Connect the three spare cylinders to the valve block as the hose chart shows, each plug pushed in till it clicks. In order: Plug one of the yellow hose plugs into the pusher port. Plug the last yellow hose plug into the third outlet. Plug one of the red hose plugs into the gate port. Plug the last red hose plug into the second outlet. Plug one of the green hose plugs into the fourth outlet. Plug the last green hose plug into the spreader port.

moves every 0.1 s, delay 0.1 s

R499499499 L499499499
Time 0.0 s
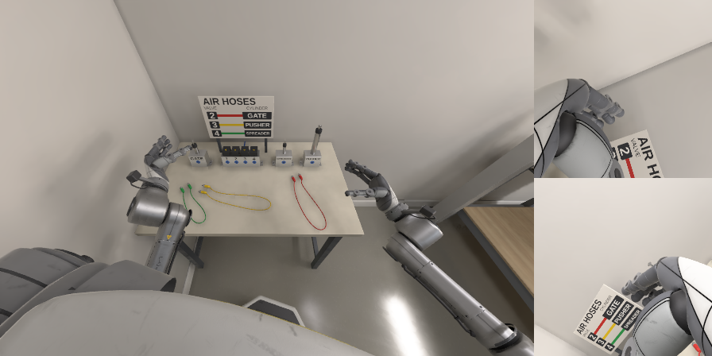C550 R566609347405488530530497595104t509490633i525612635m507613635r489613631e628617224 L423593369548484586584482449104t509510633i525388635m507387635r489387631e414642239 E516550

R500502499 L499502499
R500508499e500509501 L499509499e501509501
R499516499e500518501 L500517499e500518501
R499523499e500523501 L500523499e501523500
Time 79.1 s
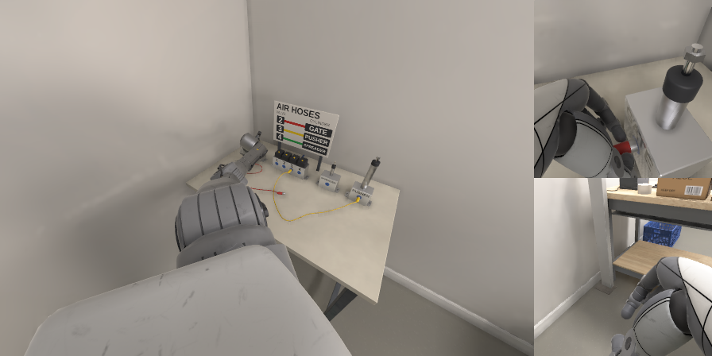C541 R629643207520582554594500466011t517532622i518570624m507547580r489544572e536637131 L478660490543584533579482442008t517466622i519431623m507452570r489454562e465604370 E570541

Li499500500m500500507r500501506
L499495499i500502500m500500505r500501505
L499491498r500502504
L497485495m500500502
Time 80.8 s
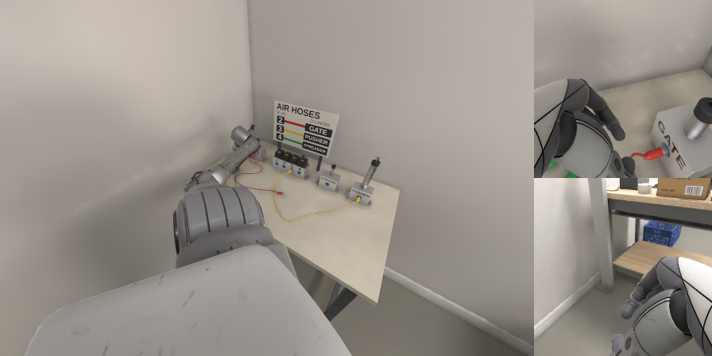C541 R629643207520582554594500466011t517532622i518570624m507547580r489544572e536637131 L470646479543584533579482442011t517468622i518430624m507453580r489457571e445607361 E570541

L504499493500502500500t500501500i500499500
L509500485501505500500e489504491
L515502473502510501500e480509482
L521503463502515502500e476511476
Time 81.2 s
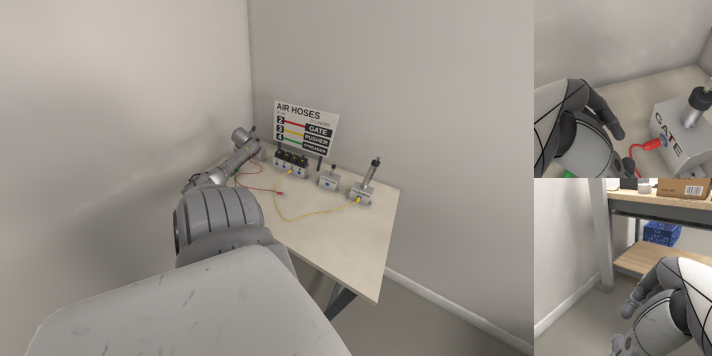C541 R629643207520582554594500466011t517532622i518570624m507547580r489544572e536637131 L473646474544584531576483438012t516469622i518429624m507453580r489457571e443608359 E570541

L523503461502518501500
L522503463502519501500
L520504466503519501500
L520504468503519500500
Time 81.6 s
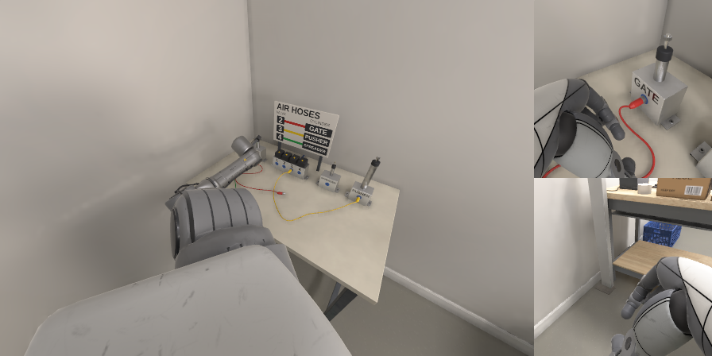C541 R629643207520582554594500466011t517532622i518570624m507547580r489544572e537637131 L482648460548584524561487422012t516469622i518429624m507453580r489457571e433612349 E570541

L519503468502518500500e480497484
L518503468502518500500e480494485
L518503468503519500500e481494486
L519503469503519499500
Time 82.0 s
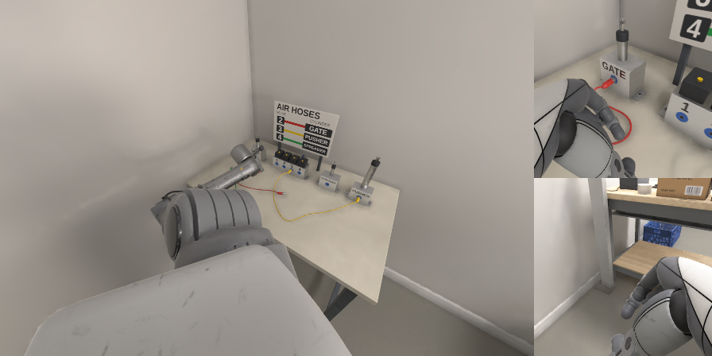C541 R629643207520582554594500466011t517532622i518570624m507547580r489544572e537637131 L490650447552584514538492408012t516469622i518429624m507453580r489457571e425612341 E570541

L520505468503519499500
L520507467503519499500
L521511464503519499500
L521515464502518499500
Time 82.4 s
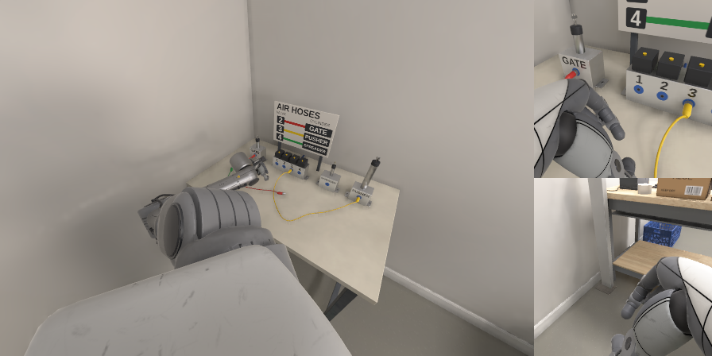C541 R629643207520582554594500466011t517532622i518570624m507547580r489544572e537637132 L500653431554584502508497400012t516469622i518429624m507453580r489457571e419610336 E570541

L519515469502514499500
L515515475502510499500
L510511482501506499500
L506507489
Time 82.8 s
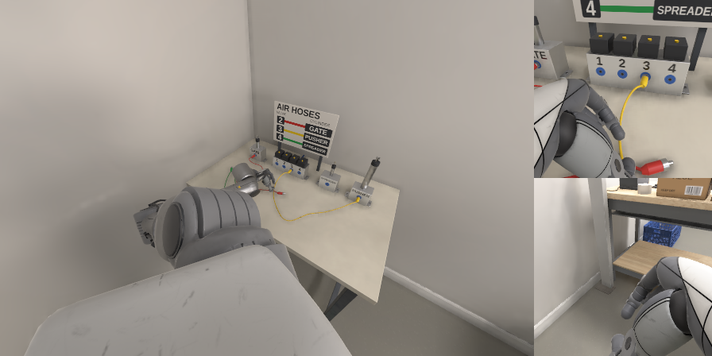C541 R629643207520582554594500466011t517532622i518570624m507547580r489544572e537637132 L508659420555584495491500400012t516469622i518429624m507453580r489457571e417611332 E570541

L502502495
L500500498
hold
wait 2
L503501498
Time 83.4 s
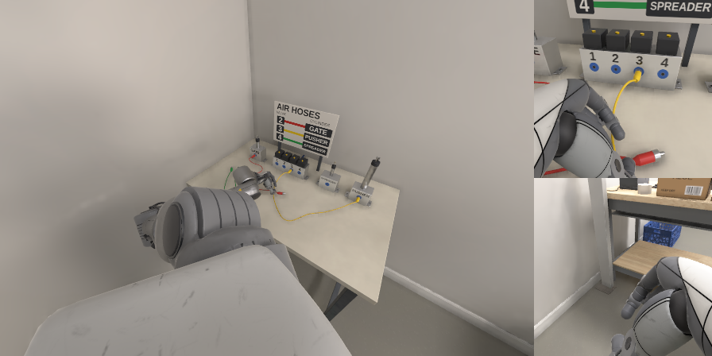C541 R629643207520582554594500466011t517532622i518570624m507547580r489544572e537637132 L509661417555583494489500401012t516469622i518429624m507453580r489457571e418613330 E570541

L508503498
L513505497500501500500
L515508497
L513510498500501500500
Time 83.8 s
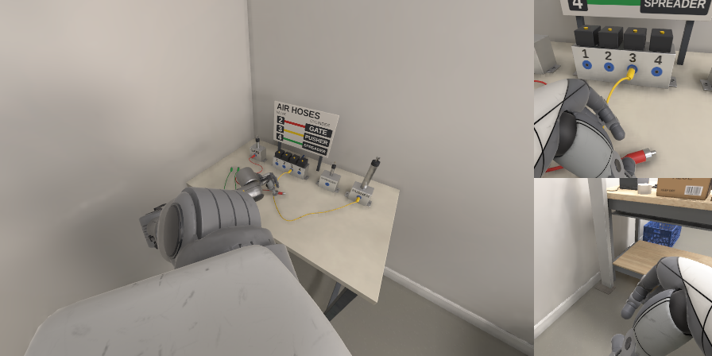C541 R629643207520582554594500466011t517532622i518570624m507547580r489544572e537637132 L513663416555583493488500401012t516469622i518429624m507453580r489457571e420615331 E570541

L510511498
L505510498
L501508498
L499506499
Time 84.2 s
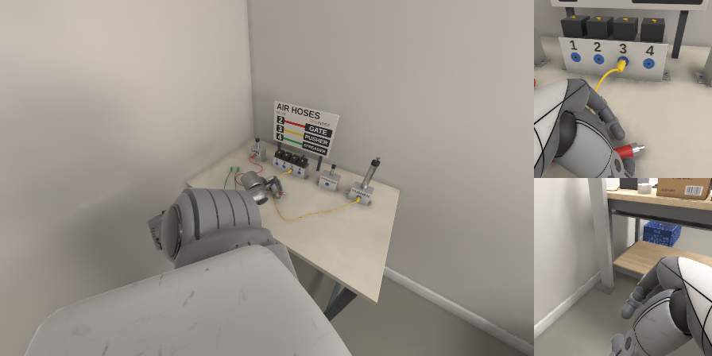C541 R629643207520582554594500466011t517532622i518570624m507547580r489544572e536637132 L517668416555583493487500401012t516469622i518429624m507453580r489457571e424619331 E570541

L499504499
hold
hold
hold
Lt500497500i500503500
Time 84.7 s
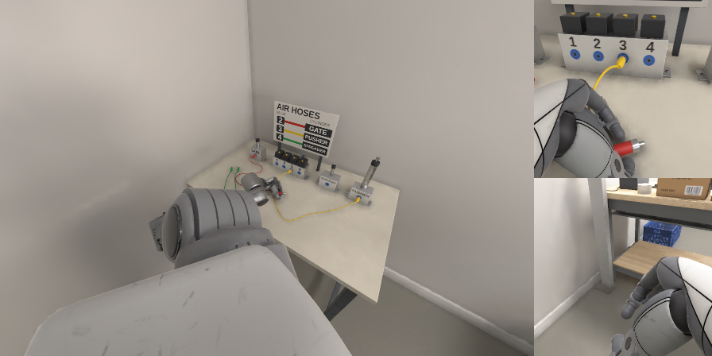C541 R629643207520582554594500466011t517532622i518570624m507547580r489544572e537637132 L517669416555583493487500401011t517469622i518429624m507453580r489457571e425620330 E570541

L500502499t501496500i500505500
hold
Lt500496501i500504501
Lt500497501i500504501
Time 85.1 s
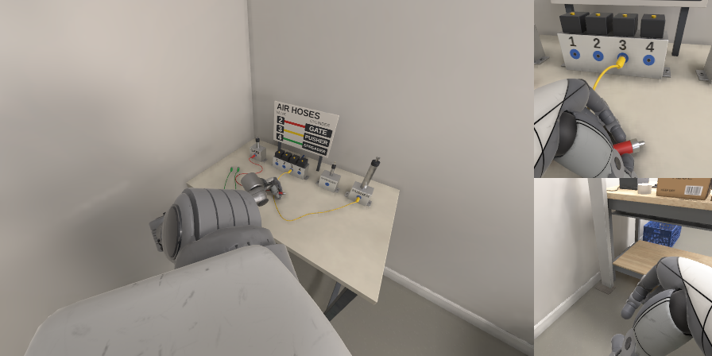C541 R629643207520582554594500466011t517532622i518570624m507547580r489544572e537637132 L517669416555583493487500401006t517465622i518433623m507453580r489457571e425620330 E570541

Lt500496501i500504501
L499502499t500499500
Lt501491497i502509496m500500499r500500499
Lt502482492i504517490m500500497r500500497
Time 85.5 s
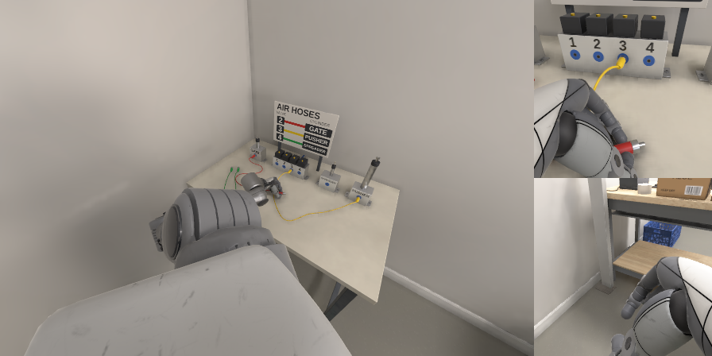C541 R629643207520582554594500466011t517532622i518570624m507547580r489544572e537637132 L517669416555583493487501401002t517463622i519436624m507453580r489457571e425620330 E570541

Lt503475488i505523485m500500496
Lt503475489i503523485r500500497
Lt503476490i500522487m500500497r500500497
L499501500500501500500t502476490m500500497r500500497
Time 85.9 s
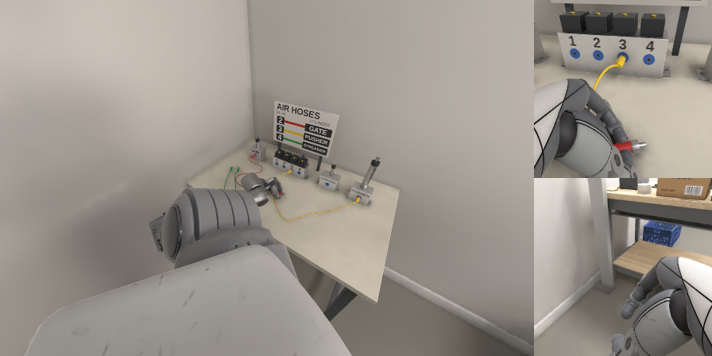C541 R629643207520582554594500466011t517532622i518570624m507547580r489544572e537637132 L517669416555583493487500401000t518461621i519439622m507453576r489456567e425620330 E570541

Lt503476490m500500497r500499497
L499500499500500500500t503476489m500500497r500499497
L499497499t503476489m500500497r500499497
L500492498500499500500t503476489m500500497r500499497e497496502
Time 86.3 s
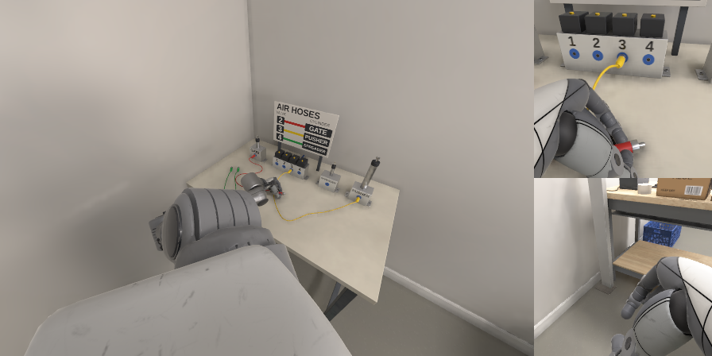C541 R629643207520582554594500466011t517532622i518570624m507547580r489544572e537637132 L517669416555583493487500401000t518461621i519439623m507453572r489456563e425619331 E570541

L500483498500497500500t502480492i504518490m500500497e496496502
L499476499499495500500t501485495i502513493m500499497r500499498e498498500
L499473503497490500500t501488496i502511495r500499498
L499473507496486500500t502485494i503513493m500498499r500499499
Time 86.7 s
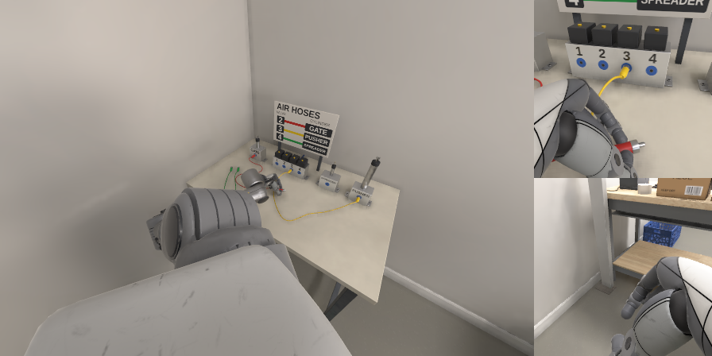C541 R629643207520582554594500466011t517532622i518570624m507547580r489544572e537637132 L517662416555583495493499400000t518462622i519438623m507452568r489454560e424618331 E570541

L498477511495483500500t502482493i504516491
L497483515495482500500t502480491i504518489
L496489519495483500500t502478490i504520488
L496493520495483500500t503475489i505522486
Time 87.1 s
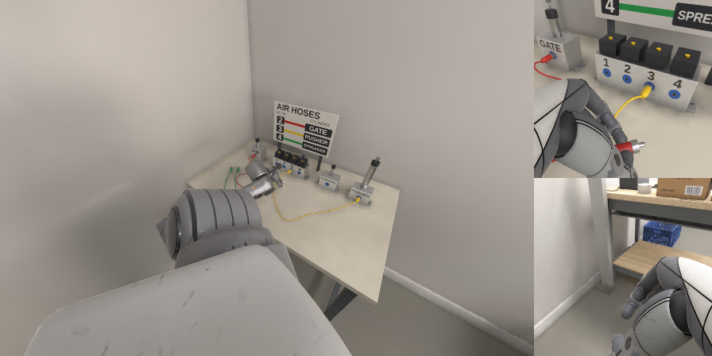C541 R629643207520582554594500466011t517532622i518570624m507547580r489544572e536637132 L516654422556583503518491402001t518461622i519438623m507451567r489454560e429622332 E570541

L496496519495482500500t503475489
L496498519496482499500t502476489
L497500519496483499500t503476489e523506511
L497501519496483499500t503476489e523505513
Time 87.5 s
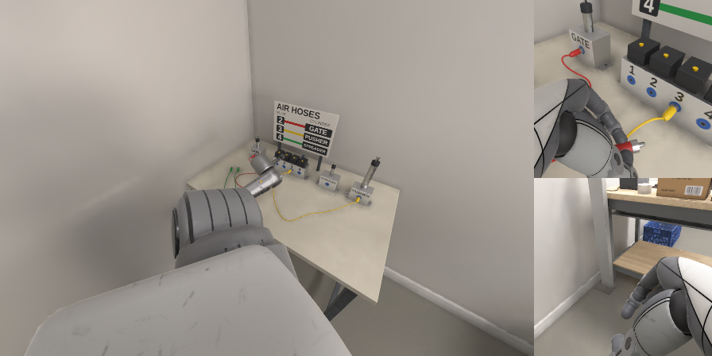C541 R629643207520582554594500466011t517532622i518570624m507547580r489544572e536637132 L514653431555583511542484411000t518461622i519438623m507451567r489454560e439626336 E570541

L497502520496482498500t503476489e526505513
L499503520496482498500t503476489
L501504521496482498500t503476489
L502505521496482498500t503476489
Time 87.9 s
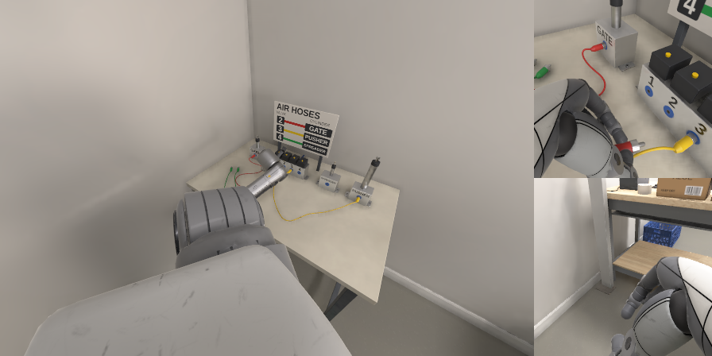C541 R629643207520582554594500466011t517532622i518570624m507547580r489544572e536637132 L514654440554582520563476426000t518461622i519438623m507451567r489454560e449628341 E570541

L504507521497483497500t503476489
L507509519498485497500t503476489
L508509517498489498500t503476489
L509509514499493499500t503476489
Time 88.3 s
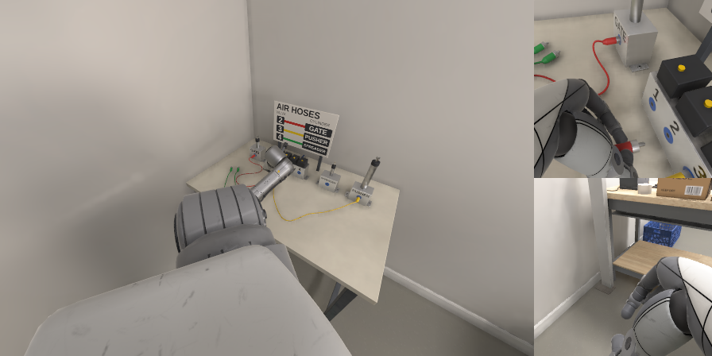C541 R628643207520582554594500466011t517532622i518570624m507547580r489544572e536637131 L516658450552581528577470444000t518461622i519438623m507451567r489454560e463629346 E570541

L507506510500496500500t503476489
L504504506t503476489
Lt502478490i504521488
L500499500t501483493i503516491m500500499r500499500
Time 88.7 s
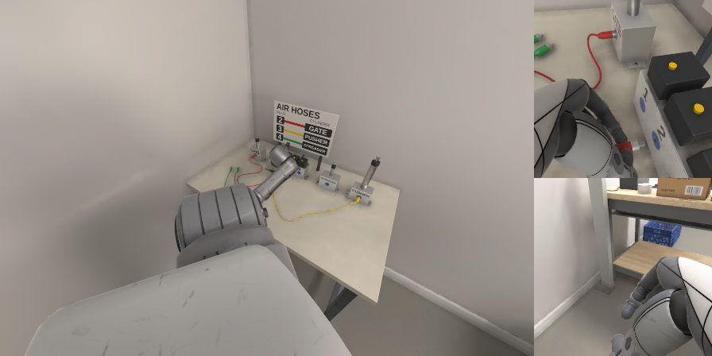C541 R628643207520582554594500466011t517532622i518570624m507547580r489544572e536637131 L518661454551581530579469448000t518461622i519438623m507451567r489454560e470628349 E570541

Lt501489496i502511495r500499499
Lt501490496i500510495
Lt501489496r500501500
Lt501489496i500510495m500500501
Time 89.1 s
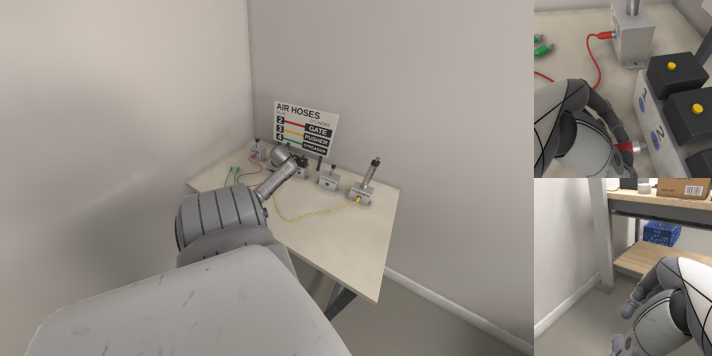C541 R628643207520582554594500466011t517532622i518570624m507547580r489544572e536637131 L518661454551581530580469448001t518462622i521438623m507451566r489453559e470628350 E570541

hold
L500498500499498501500
L502498502496496502500
L503497503496496502500
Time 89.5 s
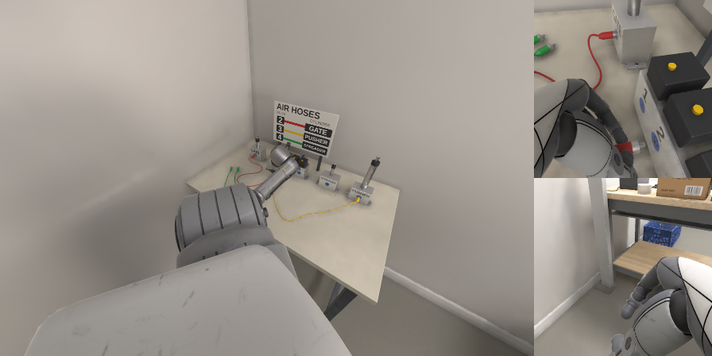C541 R628643207520582554594500466011t517532622i518570624m507547580r489544572e536637131 L518661455550582530581469450001t518462622i519438623m507451567r489454559e471628350 E570541

L503498503t502487495i502511494r500500501
L502498502t502488496i502510495
L502498502
L502499503
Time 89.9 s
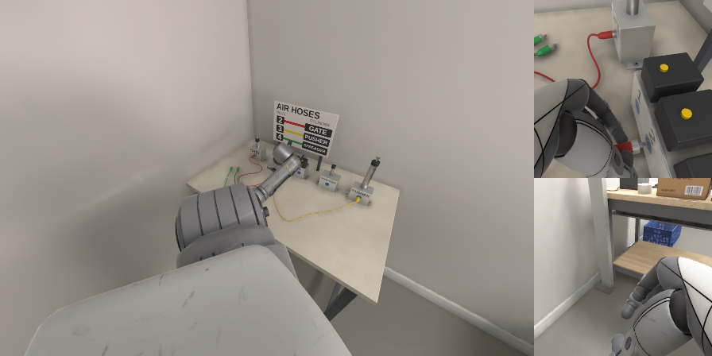C541 R628643207520582554594500466011t517532622i518570624m507547580r489544572e536637131 L520661456548583529583469453001t518462622i520438623m507451567r489454560e474626353 E570541

L502499503e501496505
L502498503
L502498503t502487495i501512494
L504498504t503485494i502514493
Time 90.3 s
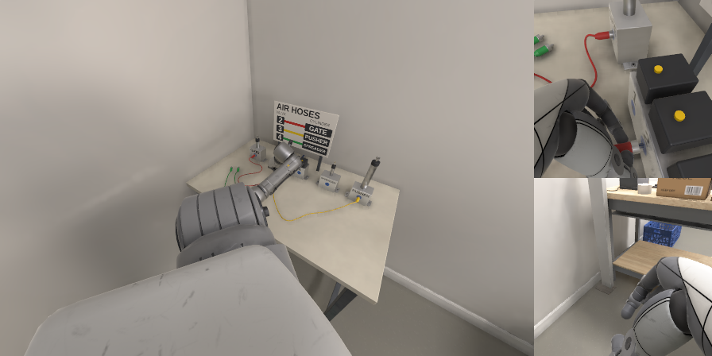C541 R628643207520582554594500466011t517532622i518570624m507547580r489544572e536637132 L520661458548583529583469453001t518462622i520438623m507451567r489454560e475625354 E570541

L505499505t503482492i503516491
L505499506t503480492i504518490
L505499507t502477490i503521488
L504499506t503475489i505522486
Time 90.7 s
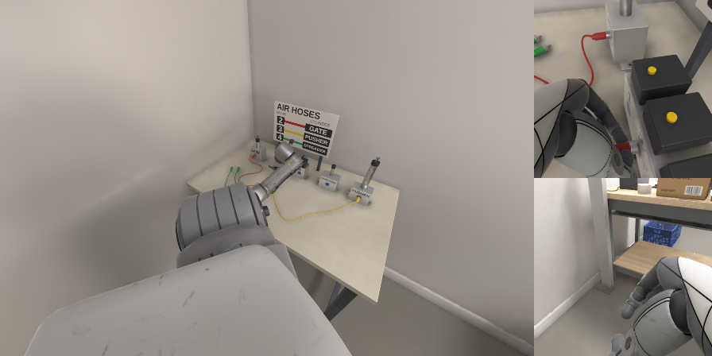C541 R629643207520582554594500466011t517532622i518570624m507547580r489544572e537637132 L522661460548583529583469453001t518461622i519438623m507451567r489454560e477624356 E570541

Lt503475488
Lt502475489
Lt503475489
Lt503475489
L503498502t503475489i505522487
L501498501t503475488
L500499499t503475489
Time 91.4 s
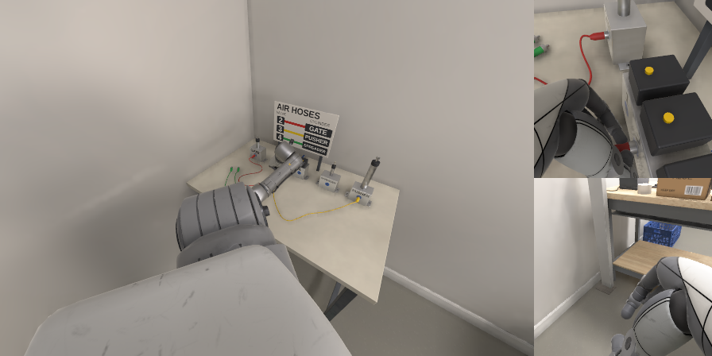C541 R629643207520582554594500466011t517532622i518570624m507547580r489544572e537637132 L522661460548583529583469453001t518461622i519439622m507451567r489454560e478624356 E570541

L500499498t503475488
Lt503475489
Lt503475488
Lt503475488
L500499499t503475488
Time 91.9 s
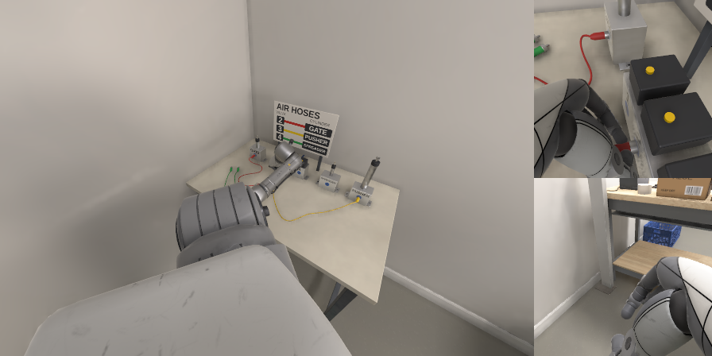C541 R629643207520582554594500466011t517532622i518570624m507547580r489544572e536637131 L522661459548583529583469453000t518461622i519438622m507451567r489454560e477624355 E570541

Lt503477489i505521487
Lt501488496i502511495
Lt500501500i500501500
Li500499500
hold
Lt500500499
Lt500501500i500499500
Lt499505500i499496500m500500501r500501501
Lt499506500i499494500m500501506r500502505
Lt499504500r500503507
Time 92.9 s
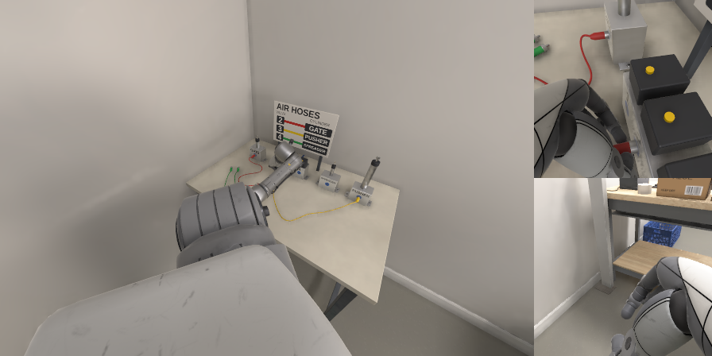C541 R628643207520582554594500466011t517532622i518570624m507547580r489544572e536637131 L522661459548583529583469453005t517465622i519435623m507451568r489454560e477624355 E570541

Lm500500506r500502507
L499496498m500500506r500500506
L499493498m500501505r500500504
L498488496m500501504
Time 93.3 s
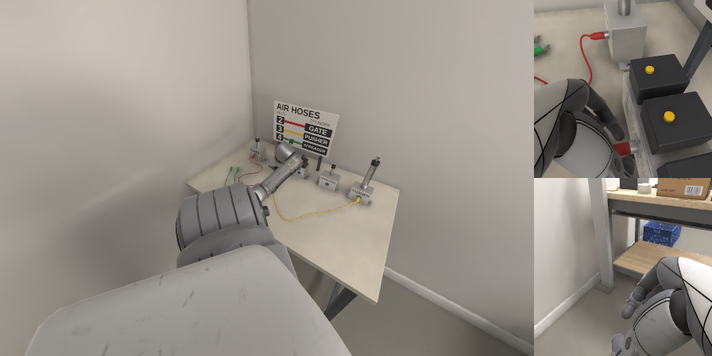C541 R628643207520582554594500466011t517532622i518570624m507547580r489544572e536637131 L522661459548583529583469453011t517469622i518430623m507452575r489457569e477624355 E570541

L496483494
L493480490m500500502
L490478486i500501500
L488480482
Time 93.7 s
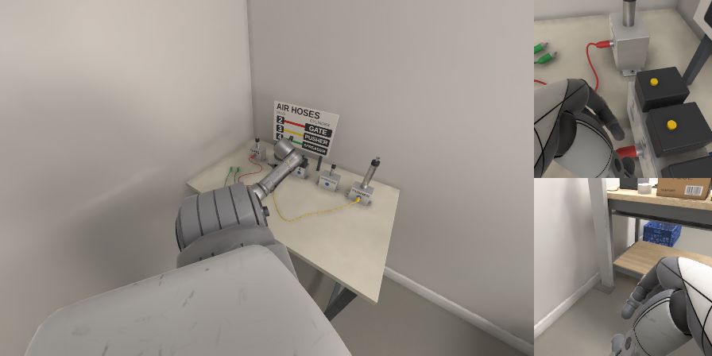C541 R628643207520582554594500466011t517532622i518570624m507547580r489544572e536637131 L520656457548583529583469453011t517469622i518430623m507453579r489457571e474624355 E570541

L487482480
L488486483e485502494
L492491488
L495495493
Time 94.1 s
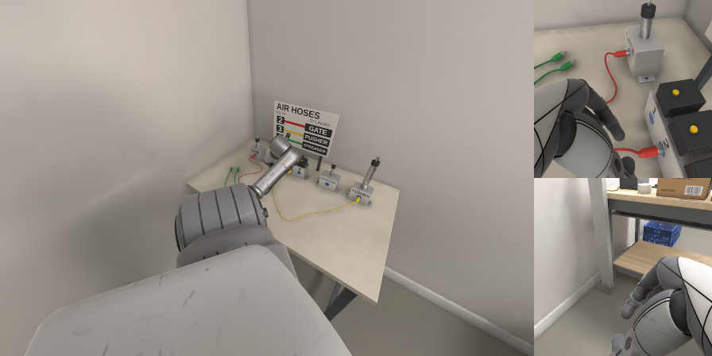C541 R628643207520582554594500466011t517532622i518570624m507547580r489544572e536637131 L515647450548583529583469453011t517469622i518430623m507453580r489457571e468626351 E570541

hold
hold
L500499499
Lt500501500i500499500
L495499499
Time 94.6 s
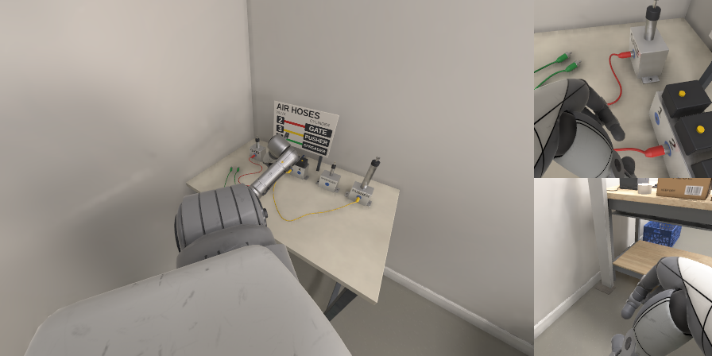C541 R628643207520582554594500466011t517532622i518570624m507547580r489544572e536637131 L514646448548583529583469453011t517469622i518430623m507453580r489457571e467627351 E570541

L489500500501498501500
L478501502503495502500
L464503504504492503500
L456504505505489505500
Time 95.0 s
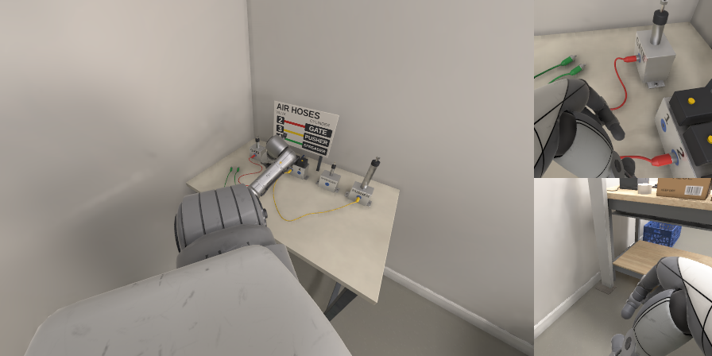C541 R628643207520582554594500466011t517532622i518570624m507547580r489544572e536637131 L509647449545583532585471455012t516469622i518430623m507453580r489457571e464627349 E570541

L455504504505487506500e485501494
L457504504506485506500e487500495
L457504505506485507500e490500496
L457506505505486508500e493499497
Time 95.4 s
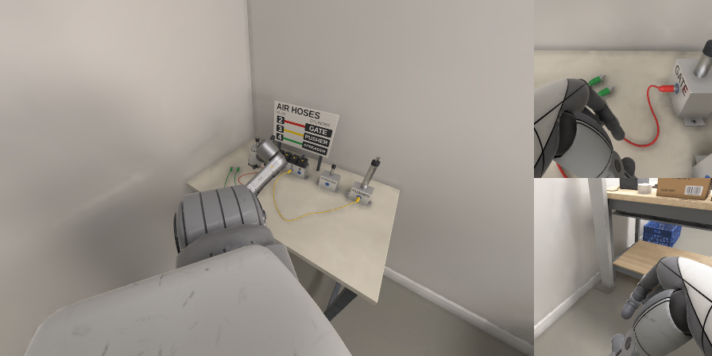C541 R629642207520582554594500466011t517532622i518570624m507547580r489544572e536637131 L490649452532583545593481470012t516469622i518429623m507453580r489457571e458627346 E570541

L457507505505486508500e494499499
L458511506505486508500e495499500
L459514506504487507500e497498501
L464515504503489506500e498498501
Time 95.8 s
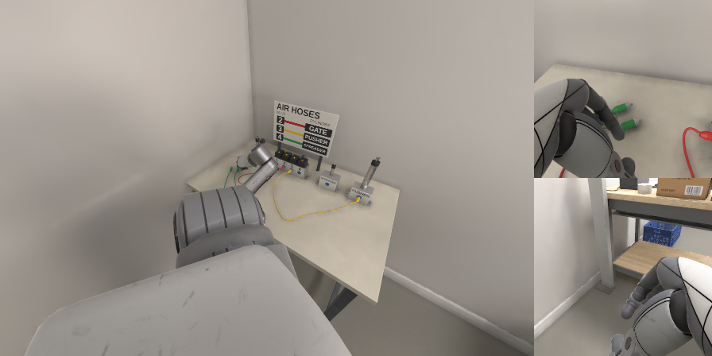C541 R629642207520582554594500466011t517532622i518570624m507547580r489544572e536637131 L470653455512582556599493489012t516469622i518429623m507453580r489457571e455627346 E570541

L471515503502492504500
L480512502501496503500
L487507500501498501500
L493503499
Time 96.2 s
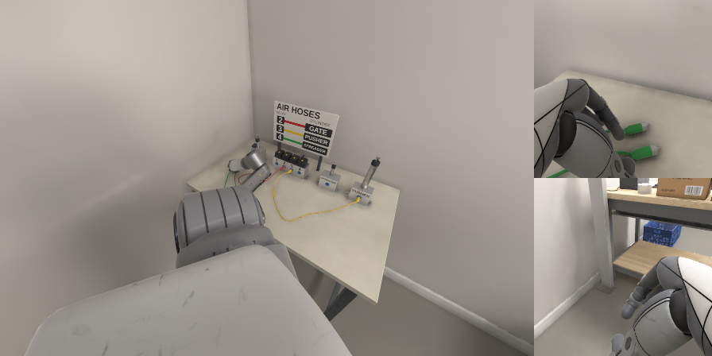C541 R629643207520582554594500466011t517532622i518570624m507547580r489544572e536637131 L457660457500581558600500501012t516469622i518429623m507453580r489457571e454626346 E570541

hold
hold
L500499500
L500500502
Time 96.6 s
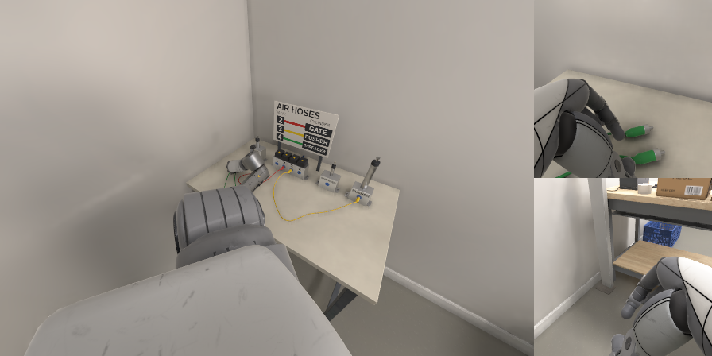C541 R629643207520582554594500466011t517532622i518570624m507547580r489544572e536637131 L455661457499581559600500502012t516469622i518429623m507453580r489457571e453626345 E570541

L499501506
L499503510
L500504512500501500500
L500505513
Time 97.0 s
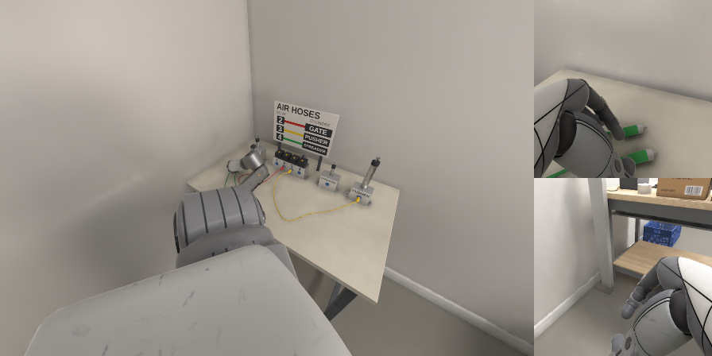C541 R629643207520582554594500466011t517532622i518570624m507547580r489544572e536637131 L455662461499581559600500502012t516469622i518429623m507453580r489457571e455625348 E570541

L499506512
L499508508
L500509504
L501509501
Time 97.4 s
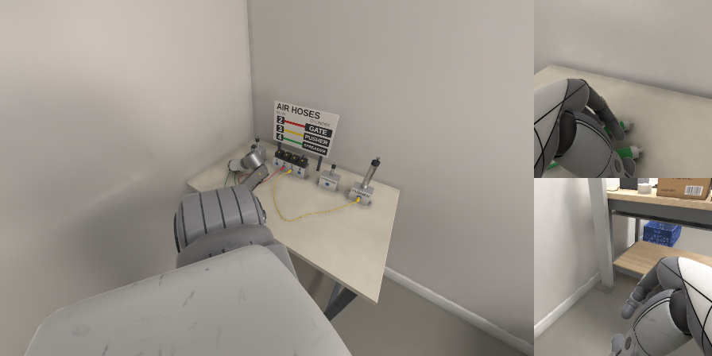C541 R629643207520582554594500466011t517532622i518570624m507547580r489544572e536637131 L455666466499581559600500501012t516469622i518429623m507453580r489457571e459623352 E570541

L502507499
L502504498
L501502499
Li500500501
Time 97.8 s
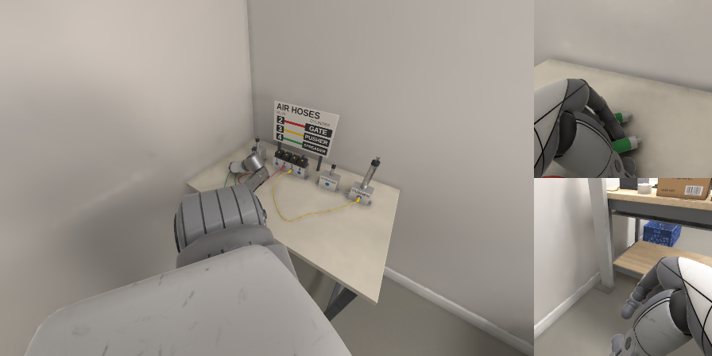C541 R629643207520582554594500466011t517532622i518570624m507547580r489544572e536637131 L456669466499581559600500501012t517469622i518430623m507453580r489457571e461624352 E570541

hold
hold
Lt500501501
Lt500498501i500503500
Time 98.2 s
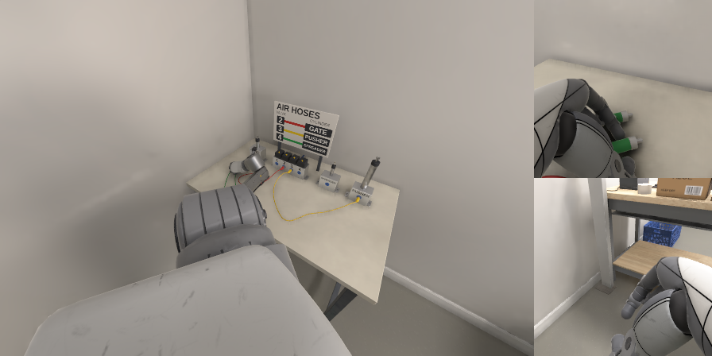C541 R629643207520582554594500466011t517532622i518570624m507547580r489544572e536637132 L456669466499581559600500501011t517469622i518430623m507453580r489457571e461624352 E570541

L499502499t500496500i500505500
hold
Lt501496500i501505500
Lt500496501i500504501
